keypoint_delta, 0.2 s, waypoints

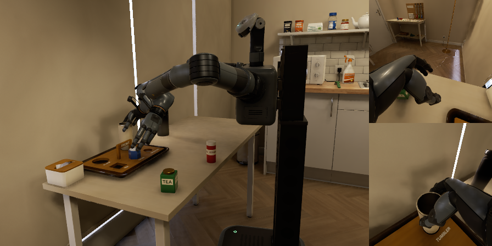R -321 380 1518, -60 79 -8, -17 -3 99, 62, tips 17 4 124, 27 81 125, 6 83 125, -14 42 57. L -198 346 1119, -57 82 -9, -16 0 99, 66, tips 16 -5 123, 27 -88 125, 6 -88 124, -13 -40 67. Base. Camera 1269, -1 24 97, 100 3 0

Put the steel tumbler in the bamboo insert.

R501511500496498515500499486t502525499i499489499m500487498r500500500 L500500500499500505501500496t500500500i500500499m500500500r500500500 B500500500
